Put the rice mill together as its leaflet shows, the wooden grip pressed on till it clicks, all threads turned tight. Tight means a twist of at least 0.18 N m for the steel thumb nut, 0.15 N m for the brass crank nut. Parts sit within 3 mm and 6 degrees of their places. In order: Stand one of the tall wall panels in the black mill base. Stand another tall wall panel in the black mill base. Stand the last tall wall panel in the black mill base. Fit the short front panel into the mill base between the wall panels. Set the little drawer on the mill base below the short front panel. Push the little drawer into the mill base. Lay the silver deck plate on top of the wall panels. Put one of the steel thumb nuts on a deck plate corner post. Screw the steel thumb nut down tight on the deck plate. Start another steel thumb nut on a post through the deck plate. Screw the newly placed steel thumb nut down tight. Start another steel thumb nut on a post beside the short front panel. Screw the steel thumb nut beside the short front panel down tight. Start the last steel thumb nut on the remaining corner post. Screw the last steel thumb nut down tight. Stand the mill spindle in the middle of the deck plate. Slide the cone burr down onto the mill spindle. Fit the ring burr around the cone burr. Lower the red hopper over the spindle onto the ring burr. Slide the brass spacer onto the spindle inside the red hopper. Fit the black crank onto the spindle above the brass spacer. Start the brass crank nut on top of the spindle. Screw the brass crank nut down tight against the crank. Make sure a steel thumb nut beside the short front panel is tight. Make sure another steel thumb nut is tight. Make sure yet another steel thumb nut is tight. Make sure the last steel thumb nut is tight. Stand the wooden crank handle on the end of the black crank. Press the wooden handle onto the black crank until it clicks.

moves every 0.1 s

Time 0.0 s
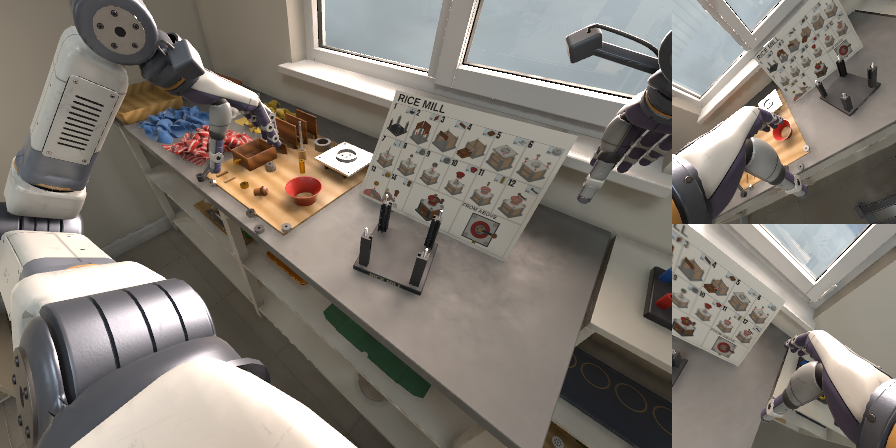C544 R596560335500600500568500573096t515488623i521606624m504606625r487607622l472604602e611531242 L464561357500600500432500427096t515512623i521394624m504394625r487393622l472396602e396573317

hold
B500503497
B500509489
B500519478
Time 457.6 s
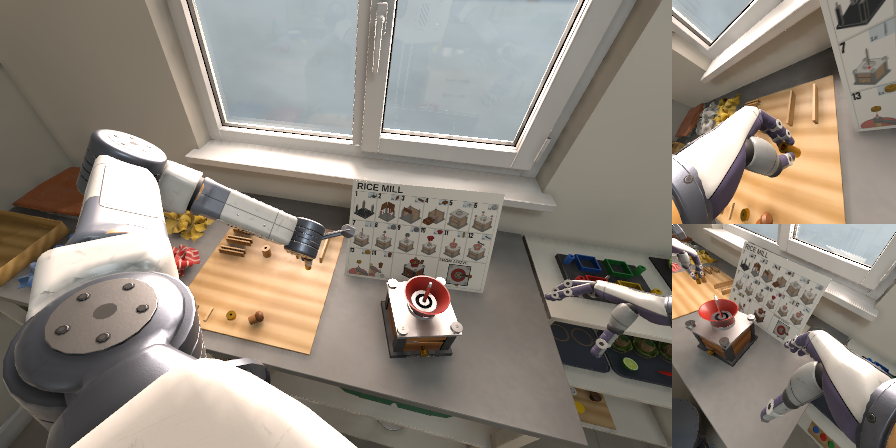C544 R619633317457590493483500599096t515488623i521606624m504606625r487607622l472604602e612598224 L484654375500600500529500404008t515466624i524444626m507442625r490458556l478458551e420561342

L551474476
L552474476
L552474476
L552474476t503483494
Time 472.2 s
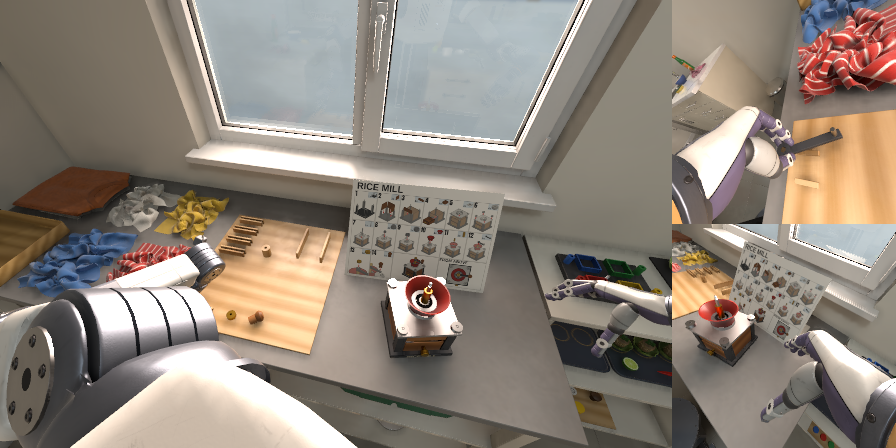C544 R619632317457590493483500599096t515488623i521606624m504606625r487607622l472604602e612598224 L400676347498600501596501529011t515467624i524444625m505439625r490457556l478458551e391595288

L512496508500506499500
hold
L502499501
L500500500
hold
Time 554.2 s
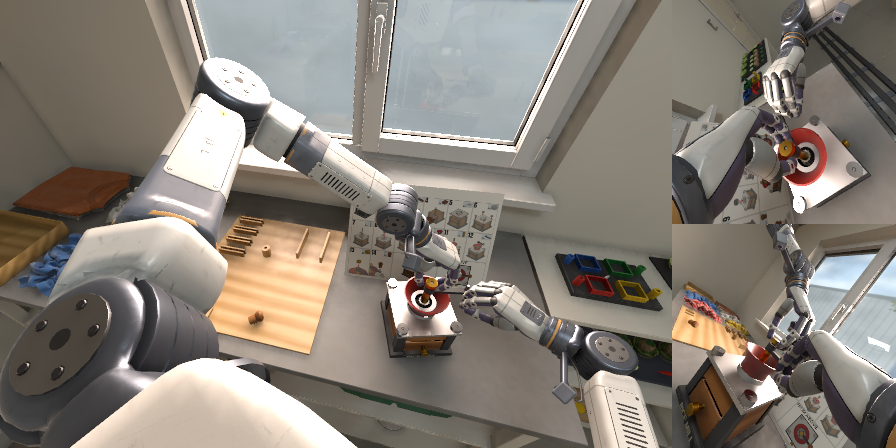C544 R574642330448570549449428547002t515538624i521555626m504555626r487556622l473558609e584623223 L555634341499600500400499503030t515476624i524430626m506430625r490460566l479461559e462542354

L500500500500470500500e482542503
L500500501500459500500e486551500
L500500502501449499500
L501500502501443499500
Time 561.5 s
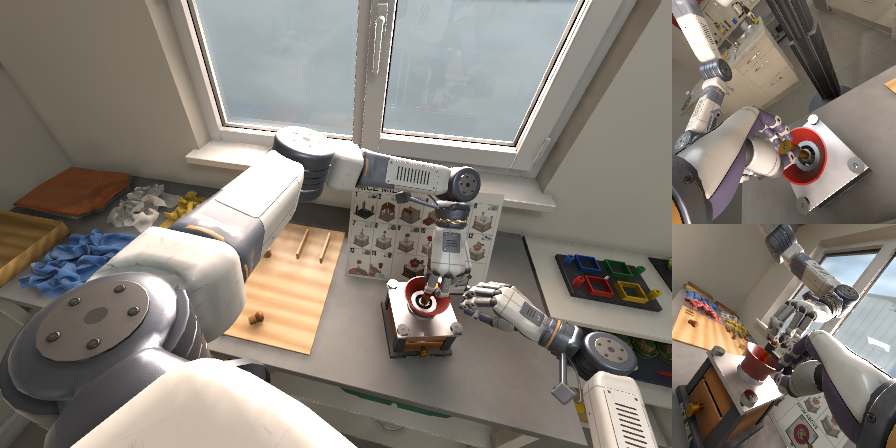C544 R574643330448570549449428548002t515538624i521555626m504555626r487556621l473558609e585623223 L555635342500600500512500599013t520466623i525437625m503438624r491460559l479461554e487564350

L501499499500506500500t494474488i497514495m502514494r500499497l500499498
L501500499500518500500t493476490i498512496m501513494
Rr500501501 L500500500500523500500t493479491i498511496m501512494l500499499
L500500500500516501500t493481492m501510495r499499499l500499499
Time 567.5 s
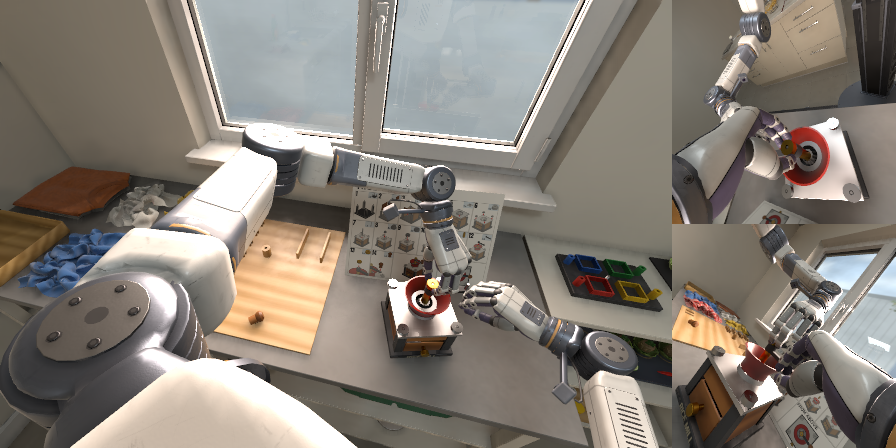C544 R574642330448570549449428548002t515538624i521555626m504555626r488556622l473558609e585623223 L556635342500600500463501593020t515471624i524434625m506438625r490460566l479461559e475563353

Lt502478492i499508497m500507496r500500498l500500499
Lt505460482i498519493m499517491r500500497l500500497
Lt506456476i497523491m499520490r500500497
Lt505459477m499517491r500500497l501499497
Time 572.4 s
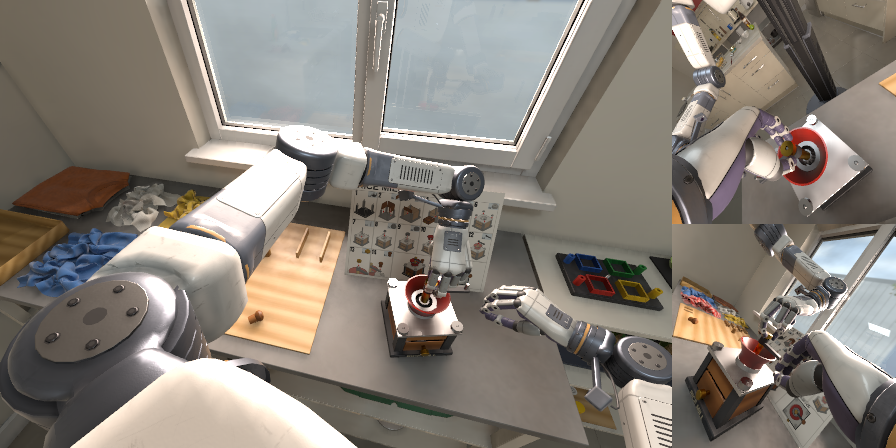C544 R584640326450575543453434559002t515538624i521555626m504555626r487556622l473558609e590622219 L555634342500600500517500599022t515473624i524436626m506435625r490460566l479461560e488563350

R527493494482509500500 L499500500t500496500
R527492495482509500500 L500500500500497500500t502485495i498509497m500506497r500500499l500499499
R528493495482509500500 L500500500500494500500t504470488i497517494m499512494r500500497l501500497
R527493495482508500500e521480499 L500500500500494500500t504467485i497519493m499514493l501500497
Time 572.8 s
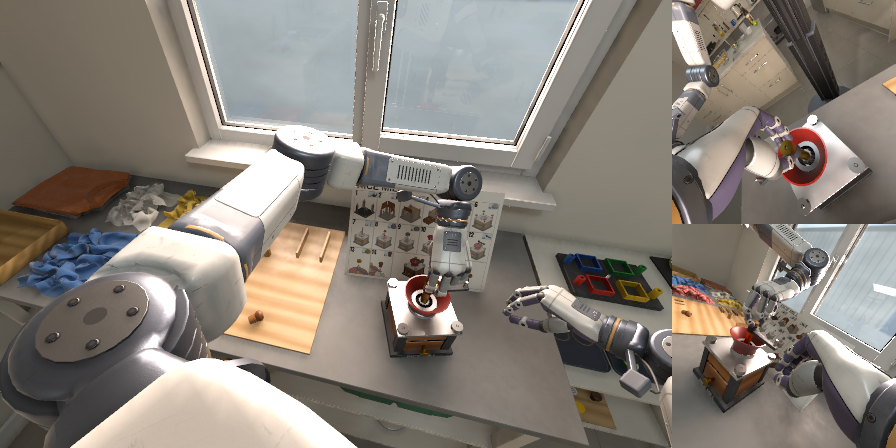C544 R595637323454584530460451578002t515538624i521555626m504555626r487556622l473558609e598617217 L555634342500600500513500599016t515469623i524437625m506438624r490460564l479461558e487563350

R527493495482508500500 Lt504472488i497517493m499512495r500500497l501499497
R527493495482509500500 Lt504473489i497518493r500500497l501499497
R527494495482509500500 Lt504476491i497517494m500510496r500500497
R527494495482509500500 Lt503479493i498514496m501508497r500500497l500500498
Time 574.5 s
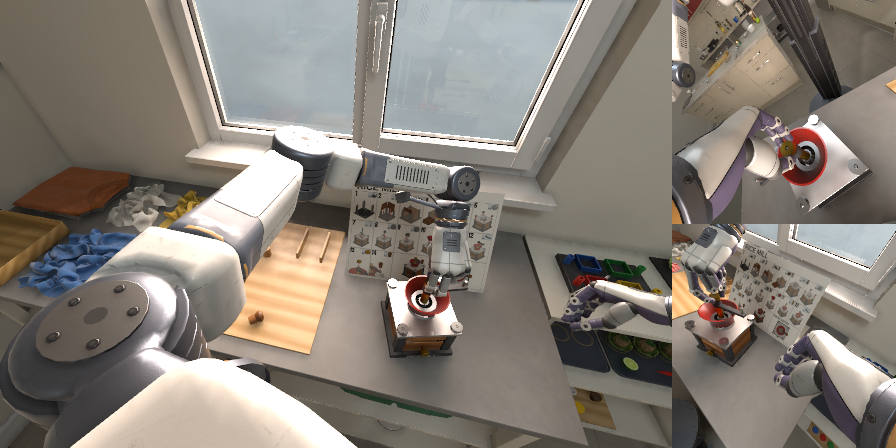C544 R619632317457590493484500599002t515538624i521555626m504555626r487556622l473558609e612598224 L555634342500600500511500599018t515471624i524437626m506438624r490457556l478458551e486564351

L499500500t502489497i498508498m500503499
Lt502487496i499509497
Lt502486496i499510497m500505499
hold
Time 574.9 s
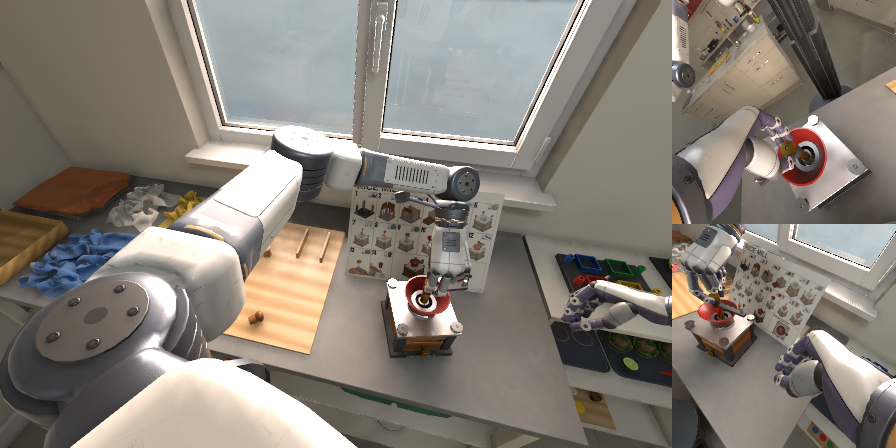C544 R619632317457590493484500599002t515538624i521555626m504555626r487556622l473558609e612598224 L555634342500600500511500599017t515470624i524437626m506438625r490457556l478458551e486564351

Lm500504498
Lt502487496i498509497m500503498
Lt501493499i499505499m500502500
Lt500500501i500501500m500500501
Lt500502500i500498500m500498500
Lt500504500i500496500m500496500
L500496500t500506499i500491499m500492500r500501502l500501501
L500487500t501506499r500503503l501503503
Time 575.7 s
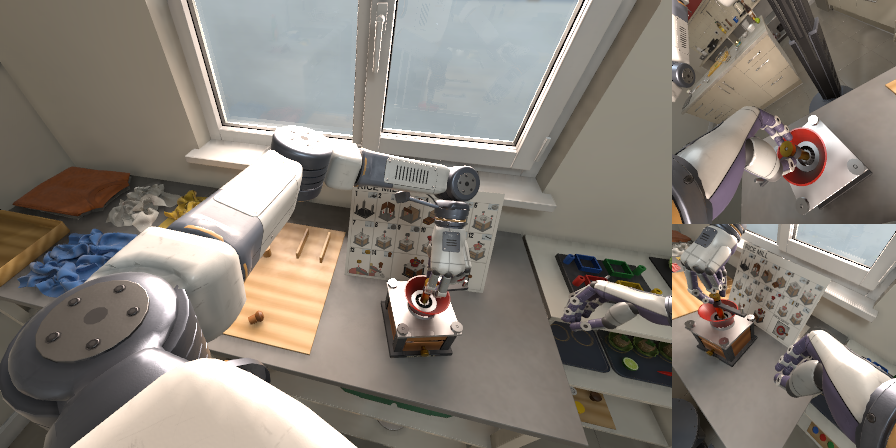C544 R619632317457590493484500599002t515538624i521555626m504555626r487556622l473558609e612598224 L555634342500600500511500599027t514475624i524433626m506434625r490457556l478458551e486564351

L505482495500503500500t501502500i499496500r500501505l500501504e506489500
L513485487500508500500r500501503l500501503e518491496
L522493477500514500500r500500502l500499504e530497490
L529499471500518500500i500501500r500499504l501501504e540501485
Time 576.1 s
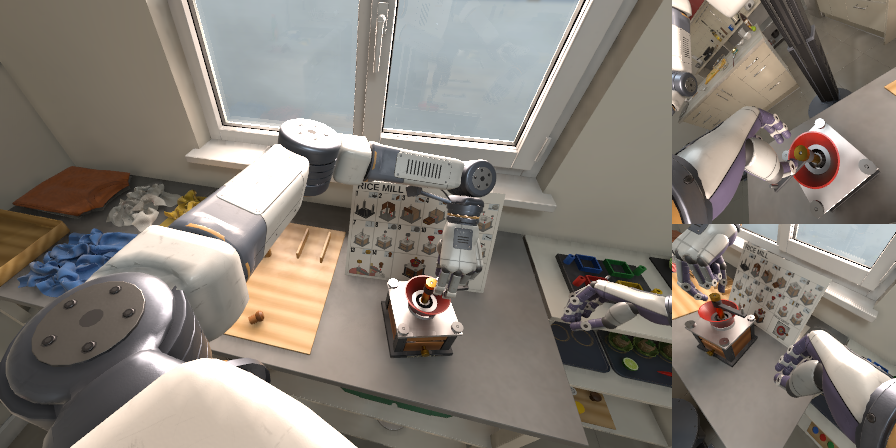C544 R619632317457590493484500599002t515538624i521555626m504555626r487556622l473558609e612598224 L559629338500600500520500598033t515477624i523429626m506430625r490459561l478460556e492561349

L532504469500519500500r500499504l501501504e544504481
L531510470500519500500r500500502e545507477
R500499500 L524516478500514500500r500501501
L514527488500508500500r500501501
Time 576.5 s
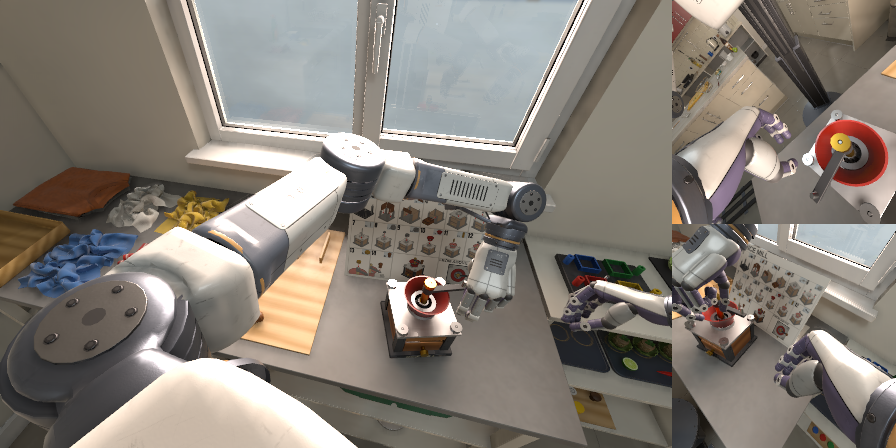C544 R618633317457590493484500599002t515538624i521555626m504555626r487556622l473558609e611598224 L570633327500600500543500590033t515477624i524429626m506430625r490459564l479461559e507564341

L504534497
L499537502r500501501
L498535504500499500500
L499532504501498500500r500500501e504515494
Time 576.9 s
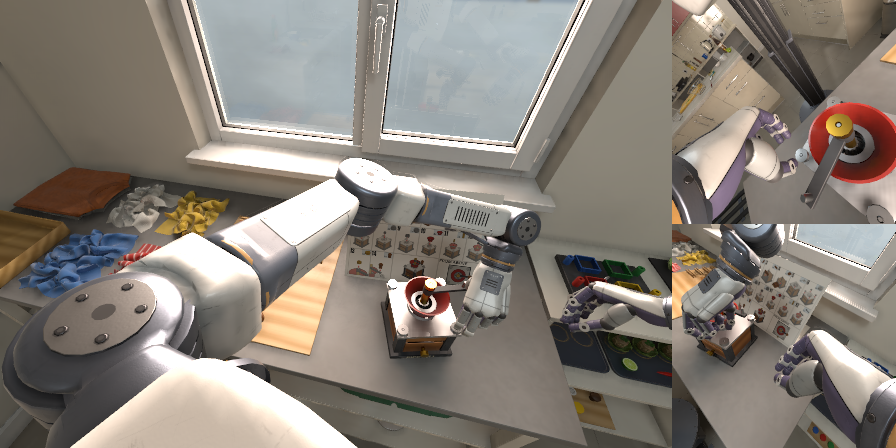C544 R619633317457590493484500599002t515538624i521555626m504555626r487556622l473558609e612598224 L571646326500600500544501590033t515477624i524429626m506430625r490460566l479461559e511572337

L500522502
L500511500
hold
hold
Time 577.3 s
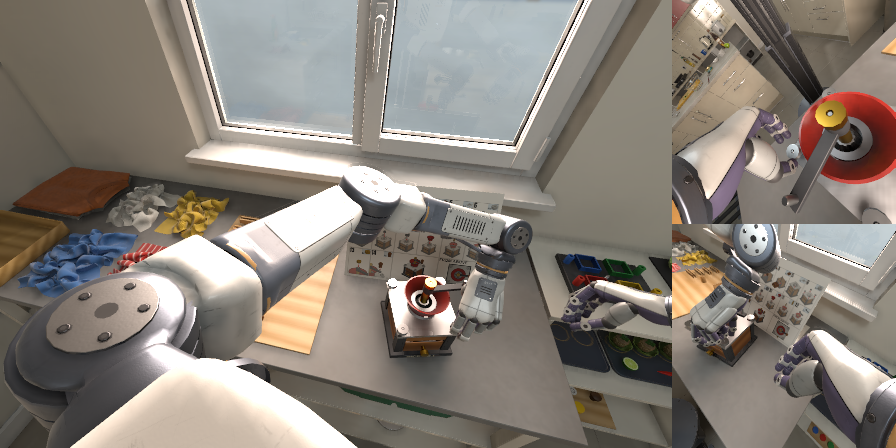C544 R619632317457590493484500599002t515538624i521555626m504555626r487556622l473558609e612598224 L571651327500600500543500590033t515477624i524429626m506430625r490460566l479461560e512574336

hold
L500505501500497500500
L500511501500495500500
L500515500500493500500
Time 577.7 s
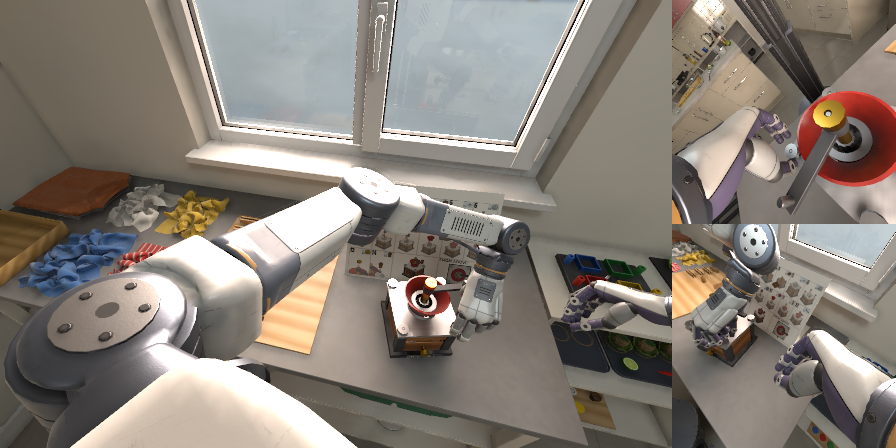C544 R619632317457590493484500599002t515538624i521555626m504555626r487556622l473558609e612598224 L571653327500600500540500592033t515477624i524429626m506430625r490460566l479461560e512575336

L499513500500494500500
L499508500
hold
hold
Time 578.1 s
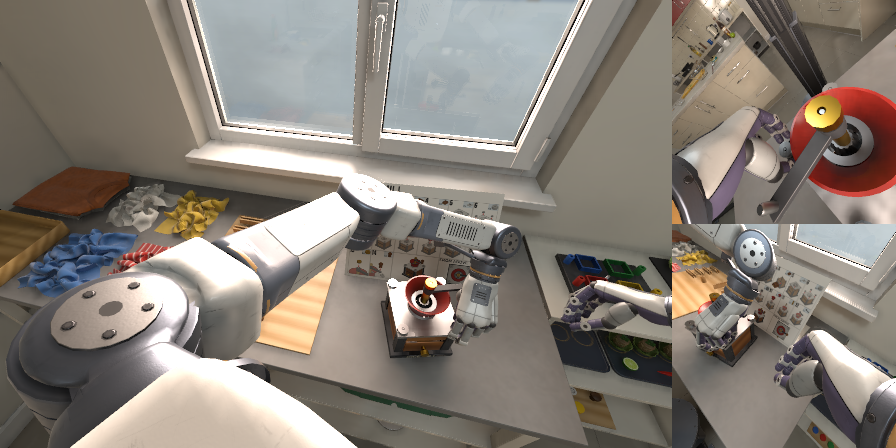C544 R619633317457590493484500599002t515538624i521555626m504555626r487556622l473558609e612598224 L571656327500600500535500594033t515477624i524429626m506430625r490460566l479461560e511577336

hold
hold
Lt500494500i500506500m500505500
L500500500t500490500
Lt500496500i500506500m500505500
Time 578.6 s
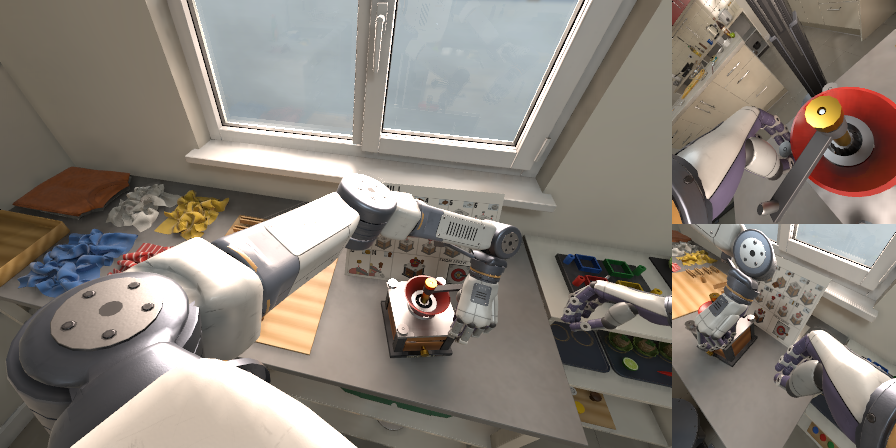C544 R619633317457590493484500599002t515538624i521555626m504555626r487556622l473558609e612598224 L571656327500600500535500594023t515472625i524434626m506434625r490460566l479461560e511577336

Lt500501500i500501500m500505500
Lt500499500i500501500m500502500
Lt501482495i499508497m499507497r500500498l500499499
Lt503470489i498515495m499511495r500500497l501500497
Lt502477492i499510497m500508496r500500497l501500497
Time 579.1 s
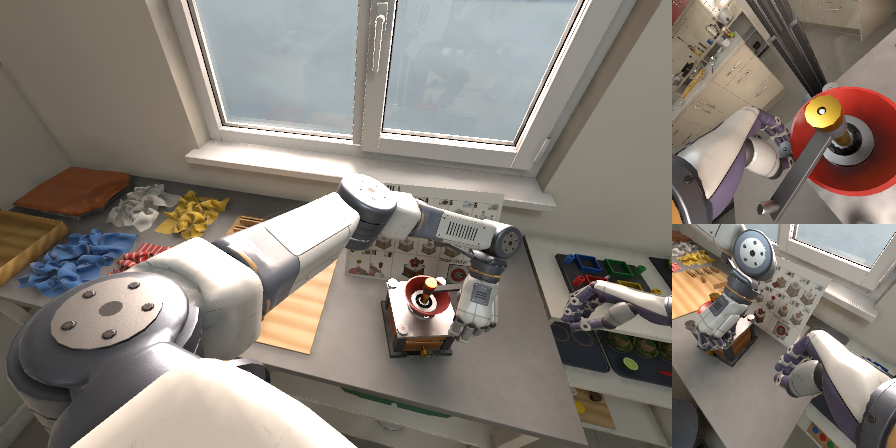C544 R618633317457590493484500599002t515538624i521555626m504555626r487556622l473558609e612598224 L571657327500600501535500594018t515470624i524438625m506437625r490460564l479461558e511577336

L500500499t503475490i498511496m500510495r500500497l501500497
Lt504471488i498513495m500513494r500500497
Lt505468486i497515494m499514493r500500497l500500498
Lt505465484i497517494m499516493r500500497l500500498
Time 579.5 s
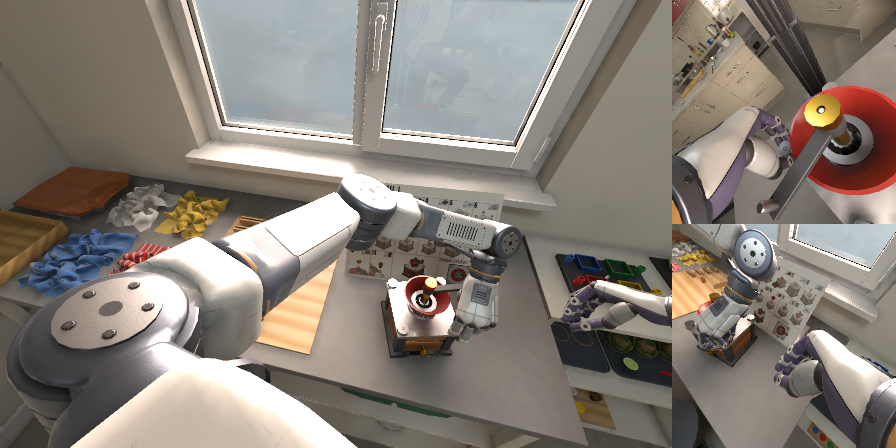C544 R618633317457590493484500599002t515538624i521555626m504555626r487556622l473558609e612598224 L571657327500600501535500594016t514469624i524438625m506437624r490460560l479461555e511577336

L500500499499501500500t506462481i497518493m499517492l500500498
L500500499499510500500r500499497l500499498
L500500498500520500500t506465483i497516494m500516493l500499498
L500500498500528500500t505468485i496513494m500515493
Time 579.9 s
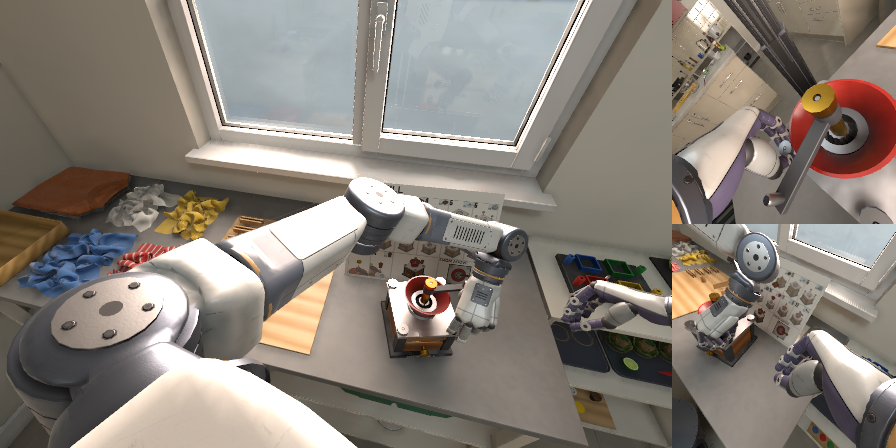C544 R618633317457590493484500599002t515538624i521555626m504555626r487556622l473558609e612598223 L571657327500600500550500587014t517468624i525440625m505437624r490459557l479460552e513578333

L500500498500528500500t503471487i496512495m500513494r499499499l500499499e521496484
L499500499500519500500t501473489i497512496m500511495
Lt498475490m501509496r500499499l500499499
Lt496474489m501509496r500499499
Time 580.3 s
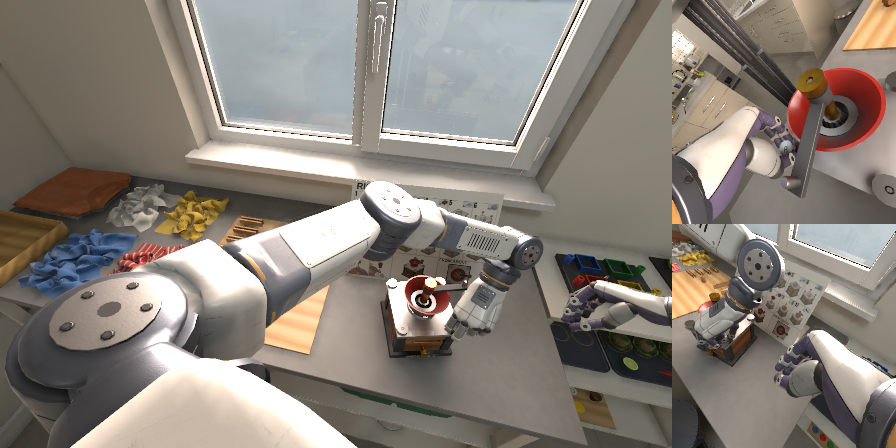C544 R618633317457590493484500599002t515538624i521555626m504555626r487556622l473558609e611598224 L571657327500600500567500574015t520468624i524438625m505439624r490458556l478459551e519577330

L498500500500501500500t496475490
Lt495475490r500499499
L498500500500507500500
L498500500500518500500
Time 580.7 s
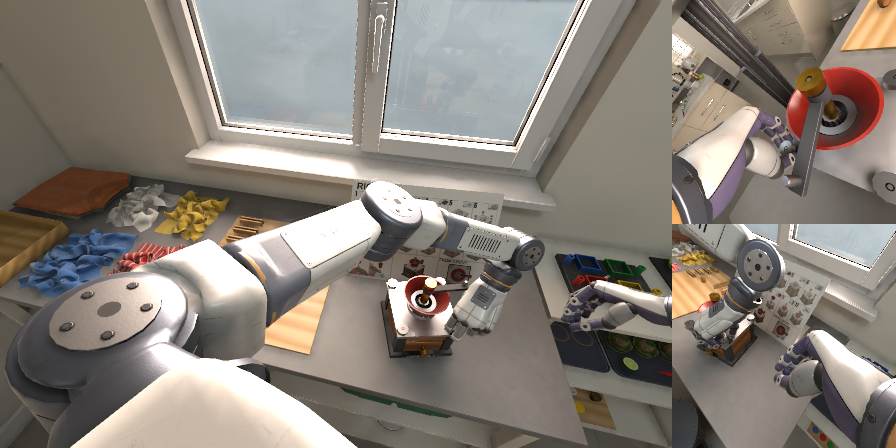C544 R618633317457590493484500599002t515538624i521555626m504555626r487556622l473558609e611598224 L571657327500600500568500573015t520468624i524438625m505439624r490457556l478458551e519576329

L499500500500522500500t494475490
hold
Lt493475490i498511496
hold
L500500499500501500500t492475490
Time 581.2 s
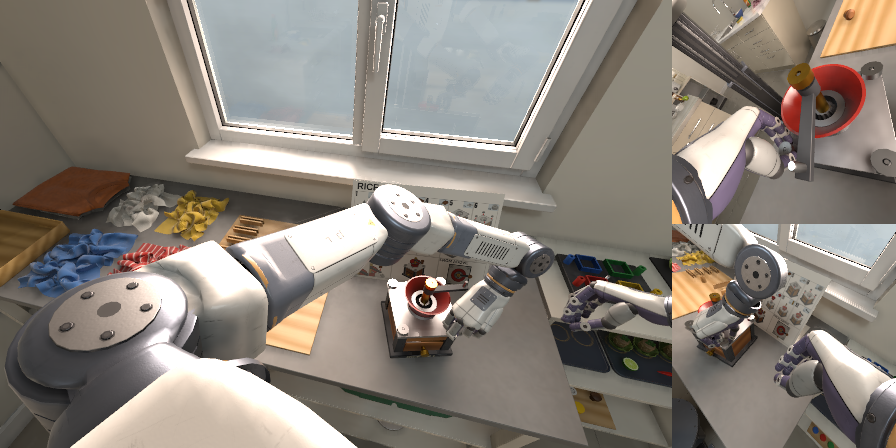C544 R619633317457590493484500599002t515538624i521555626m504555626r487556622l473558609e612598223 L571657327500600500581500559014t520468624i523439625m506438624r490457556l478458551e522576327

Lt495482493i499508497m500507497
Lt497494498i500503499m500502499
Lt500501500i500499500m500499500
Lt500503500i500497500m500497500
Lt499504500i500495500m500495500
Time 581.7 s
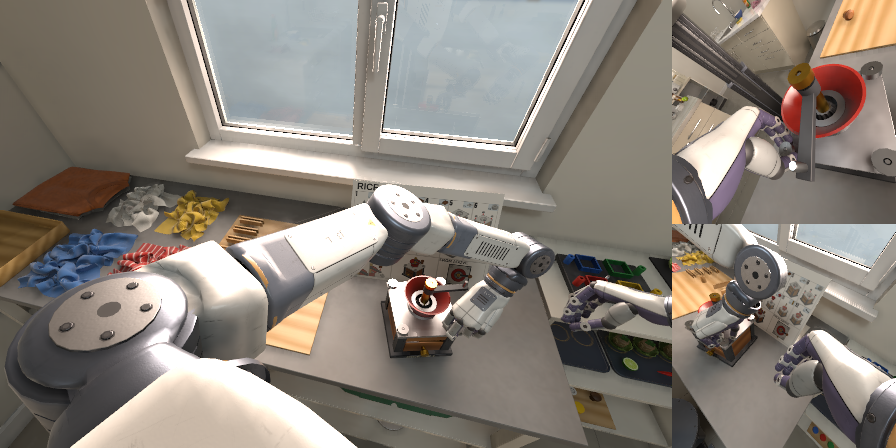C544 R619633317457590493484500599002t515538624i521555626m504555626r487556622l473558609e612598224 L571657327500600500581500558018t521471624i524438625m505436624r490457556l478458551e522576327

hold
Lt499502500m500499500
Lt499502500i500498500r500501502l500501501
Li500499500
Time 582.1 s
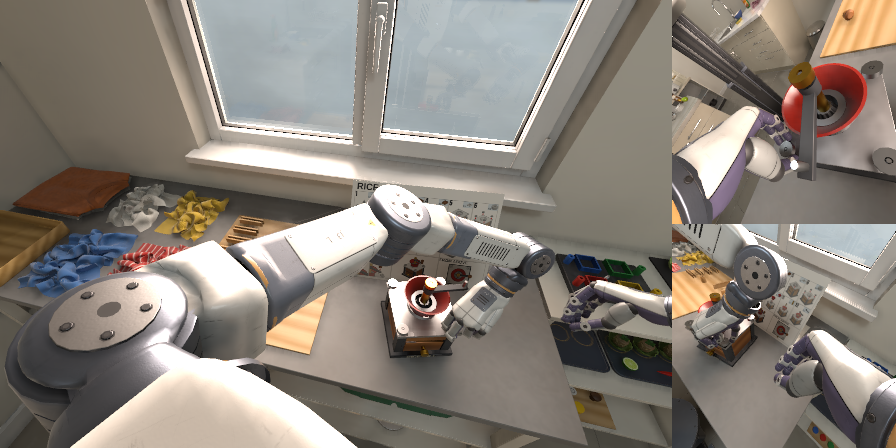C544 R619633317457590493484500599002t515538624i521555626m504555626r487556622l473558609e612598224 L571657327500600500581500558025t520474624i524434625m505433624r490458556l478459551e522576327

Lt499501500l500500501
hold
hold
L500500501500483500500
L500500501500465500500t498500500i500499500m500499500r500500502l500500501
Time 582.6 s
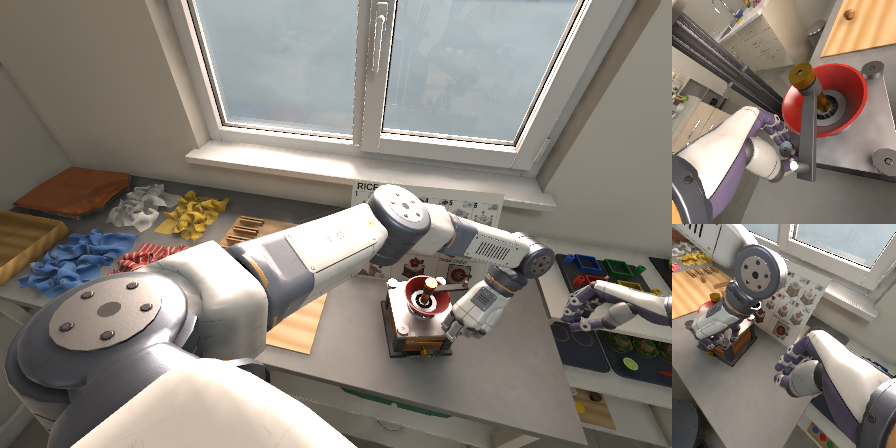C544 R618633317457590493484500599002t515538624i521555626m504555626r487556622l473558609e612598224 L571657327500600500578500562026t519474624i524433625m505434624r490458558l478459552e521577328

L500500501500453500500t497501501m501498501r500500504l501503503e472502524
L500500500500455500500l501503503
L499500500500470500500t498500501r500501507l501501506
L499500500t499500500r500501502l500500503
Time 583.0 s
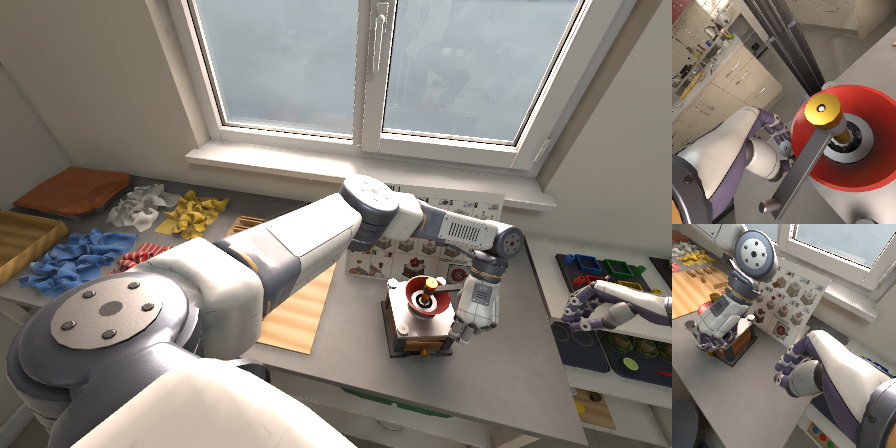C544 R619632317457590493484500599002t515538624i521555626m504555626r487556622l473558609e612598223 L571656327500600500534500594028t516475625i524432625m506432625r490459562l479462556e511577336

Lt499500500i500499501m500499500r500500502l500500502
Lr500500502l500500502
Lr500500502
hold
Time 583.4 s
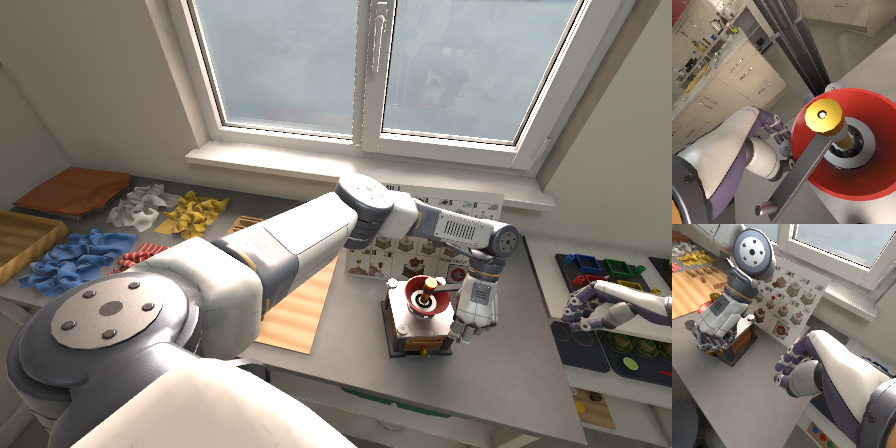C544 R618633317457590493484500599002t515538624i521555626m504555626r487556622l473558609e611598224 L571656327500600500532500595029t515475624i524431626m506431625r490459566l478461559e510577337

L500500500t500495500i500506500m500505500
Lr500501500
Lt500494500i500507500m500505500
Lt500500499i499501499m500505500
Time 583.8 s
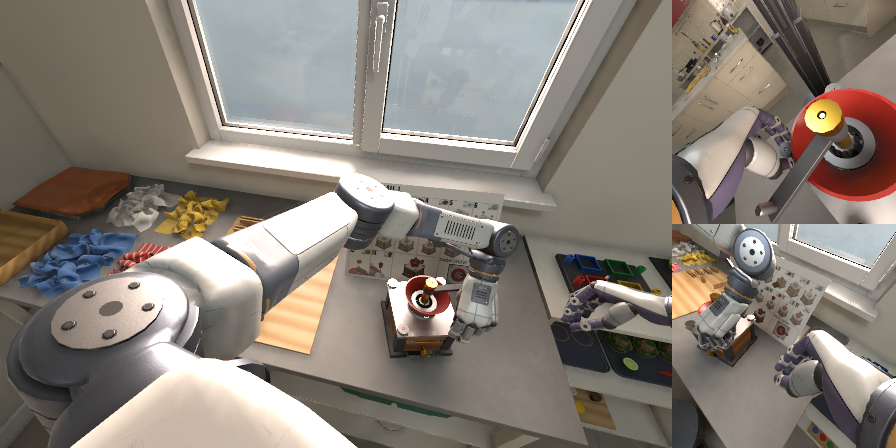C544 R619632317457590493484500599002t515538624i521555626m504555626r487556622l473558609e612598224 L571656327500600500532500595022t515472625i524434627m506436625r490460566l478461560e510577337

Lt501492498i499507498m500503499r500500499l500500499
Lt501490497i499507498m500503498r500499498
Lt501489498m500504498l501499498
Lt501489497i499506498r500500498l501499498
L500500500500501500500t501488497i499507498m499505498r500500498
L500500500500510500500t501487497m499506498r499500498l500500498
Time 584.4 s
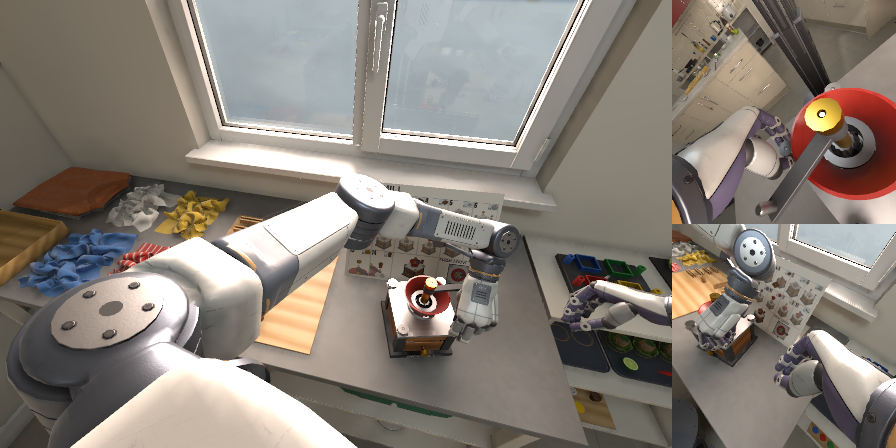C544 R619633317457590493484500599002t515538624i521555626m504555626r487556622l473558609e612598224 L571656327500600500533500594018t515470624i524437625m506437625r490459563l479460557e510577336

L500500500500519500500t501486496i499508498r499499498
L500500500500517500500t501485496i498509498m500507498l500500498
Lt501485495i498509497m500507497r500499498
Lt500484495i498510497l500499499
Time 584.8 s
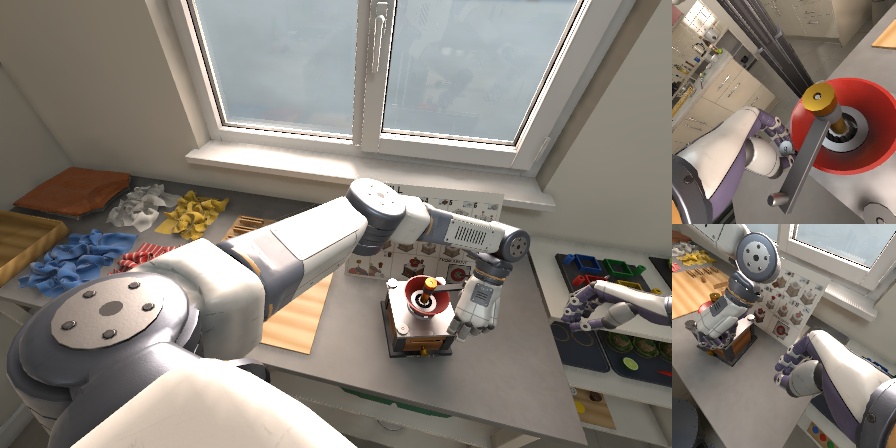C544 R618633317457590493484500599002t515538624i521555626m504555626r487556622l473558609e611598224 L571656327500600500549500587017t517469624i524438626m505438625r490458561l479460555e514578334

Lt499483495m500507497r500500498l500499499
Lt499482494m500508497l500499498
Lt498484498i496516494m499516493
Lt498483498i496517494
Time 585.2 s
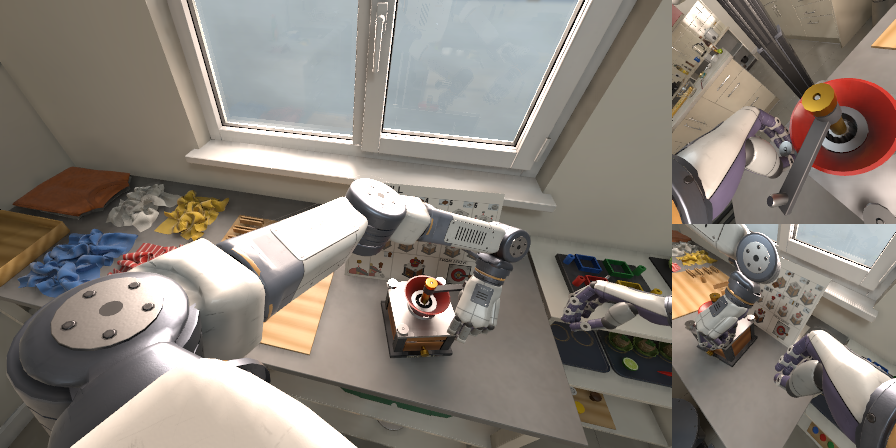C544 R619633317457590493484500599002t515538624i521555626m504555626r487556622l473558609e612598224 L571656327500600500549500587016t516470625i523438625m504439624r490459559l478459553e514578333

hold
Lt500481496m502513494
Lt501480495i499515494m502512494
hold
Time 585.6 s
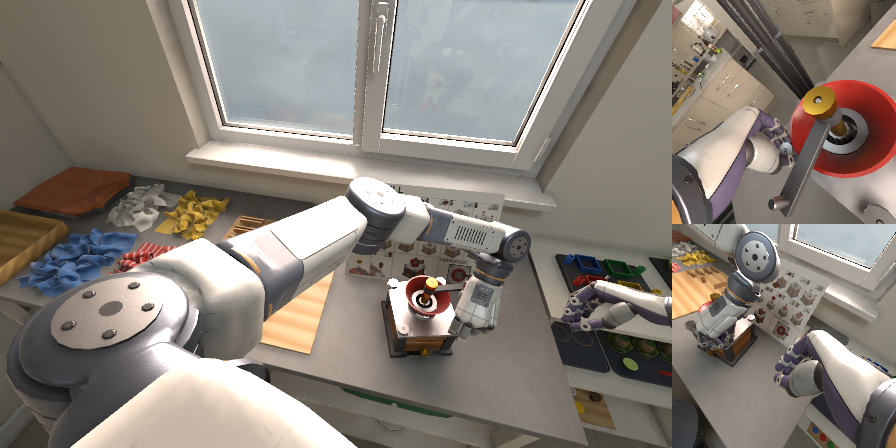C544 R619632317457590493484500599002t515538624i521555626m504555626r487556622l473558609e612598224 L571656327500600501549499587016t515471627i521439625m504440625r490459559l478459553e514577334

hold
hold
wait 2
L502501500499514500500
L501501500499525500500e519497486
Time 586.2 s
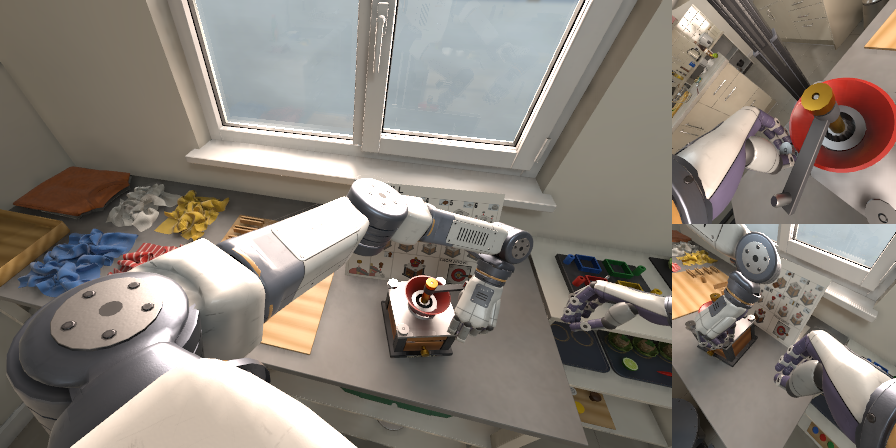C544 R619632317457590493484500599002t515538624i521555626m504555626r487556622l473558609e612598224 L571656327501600501553499585016t516471627i522439625m503440625r490459559l478459553e515577333

L501501500499523501500
hold
hold
L500501501
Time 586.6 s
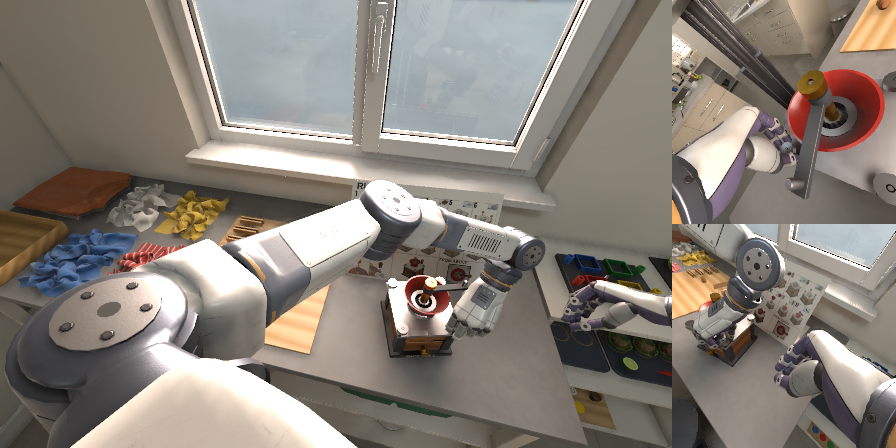C544 R619632317457590493484500599002t515538624i521555626m504555626r487556622l473558609e612598224 L571656327500600500569500573015t520470627i521438625m503441624r490459559l478459553e519576330

hold
hold
L500501501500511500500
L500501501500520500500
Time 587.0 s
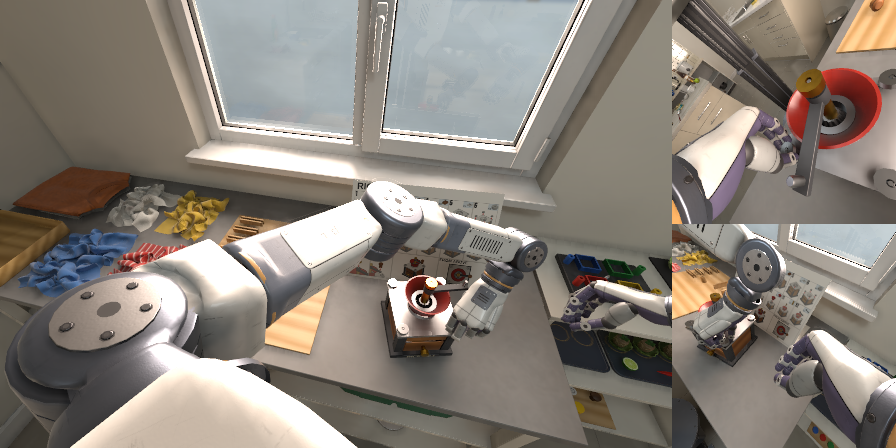C544 R619632317457590493484500599002t515538624i521555626m504555626r487556622l473558609e612598224 L571656327501600501574499567015t521470627i521438625m503442624r490459559l478459553e520576329

L500501501499518501500
hold
hold
hold
